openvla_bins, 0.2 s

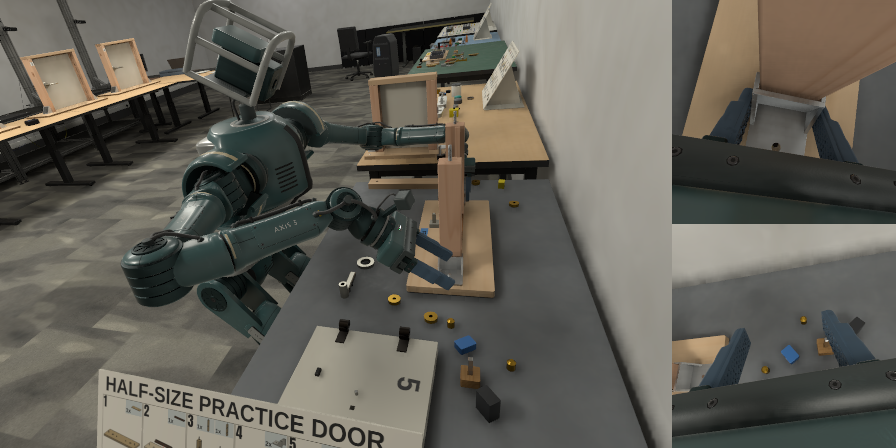R 191 76 700, 87 49 7, -20 49 -85, 75. L 370 -83 1240, -7 98 -16, -95 -2 31, 59. Base. Camera 1378, -14 -87 -48

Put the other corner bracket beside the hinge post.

128 128 128 128 128 128 173 128 129 128 128 128 128 113 128 128 128
